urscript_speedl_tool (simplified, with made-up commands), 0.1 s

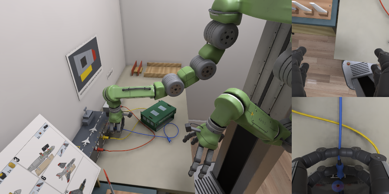R -174 704 695, 0 100 0, -14 0 -99, 0, tips 19 -8 130, 18 4 131, -18 11 129, -18 -13 130. L 159 545 398, -35 94 -2, 6 5 100, 126, tips 18 74 147, 18 -74 147, -18 -74 147, -18 74 147. Base. Camera 732, -1 57 82, 100 3 0

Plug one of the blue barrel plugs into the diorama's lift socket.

right: speedl(in_tool([0.000, 0.000, 0.000, 0.00, 0.00, 0.00]), a=5)
right: rq_move(255)
right: set_thumb([0.000, 0.000, 0.000])
right: set_index([0.000, 0.000, 0.000])
right: set_middle([0.000, 0.000, 0.000])
right: set_ring([0.000, 0.000, 0.000])
left: speedl(in_tool([0.000, 0.000, 0.000, 0.00, 0.00, 0.00]), a=5)
left: rq_move(0)
left: set_thumb([0.000, 0.000, 0.000])
left: set_index([0.000, 0.000, 0.000])
left: set_middle([0.000, 0.000, 0.000])
left: set_ring([0.000, 0.000, 0.000])
set_base([0.000, 0.000, 0.00])
